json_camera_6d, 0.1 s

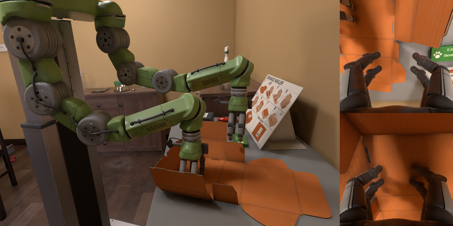R 80 224 750, 7 95 29, 37 -29 88, 64, tips 18 -38 147, 18 42 148, -18 38 147, -18 -38 148. L 260 82 859, 0 98 18, 38 -17 91, 70, tips 18 43 146, 18 -43 146, -18 -43 146, -18 43 147. Base. Camera 1255, -7 -96 -29
{"right": {"position": [0.080, 0.224, 0.750], "rotation": [-0.925, -0.047, 0.378, 0.374, -0.293, 0.880], "gripper": 0.064, "thumb": [0.018, -0.038, 0.147], "index": [0.018, 0.042, 0.148], "middle": [-0.018, 0.038, 0.147], "ring": [-0.018, -0.038, 0.148]}, "left": {"position": [0.260, 0.082, 0.859], "rotation": [-0.925, -0.066, 0.375, 0.381, -0.167, 0.909], "gripper": 0.070, "thumb": [0.018, 0.043, 0.146], "index": [0.018, -0.043, 0.146], "middle": [-0.018, -0.043, 0.146], "ring": [-0.018, 0.043, 0.147]}, "base": [0.000, 0.000, 0.000]}

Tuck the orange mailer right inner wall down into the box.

{"right": {"position": [0.074, 0.215, 0.766], "rotation": [-0.925, -0.047, 0.378, 0.374, -0.295, 0.879], "gripper": 0.069, "thumb": [0.018, -0.039, 0.147], "index": [0.018, 0.045, 0.148], "middle": [-0.018, 0.038, 0.147], "ring": [-0.018, -0.042, 0.148]}, "left": {"position": [0.249, 0.105, 0.852], "rotation": [-0.925, -0.045, 0.377, 0.373, -0.292, 0.881], "gripper": 0.070, "thumb": [0.018, 0.043, 0.146], "index": [0.018, -0.043, 0.146], "middle": [-0.018, -0.043, 0.146], "ring": [-0.018, 0.043, 0.147]}, "base": [0.000, 0.000, 0.000]}
